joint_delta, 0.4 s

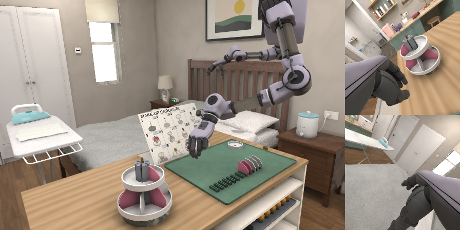R joints -23 54 126 19 -51 44, 439 -412 404, 19 2 -98, 98 -7 19, 96, tips 15 -12 123, 26 105 124, 5 106 125, -16 106 122, -40 102 103. L joints -24 29 93 -17 -64 92, 294 549 193, 2 8 -100, -32 -94 -9, 12, tips 15 -33 124, 22 -60 125, 5 -60 125, -11 -40 66, -27 -38 59. Torso joints 737. Base. Camera 28 1397 603, 38 -89 -26, -92 -39 -4

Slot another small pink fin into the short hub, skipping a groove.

R500500500499500500500t500500500 L393376578387547479501t500500500i500500500m500500500r500500500l500500499 B500500500
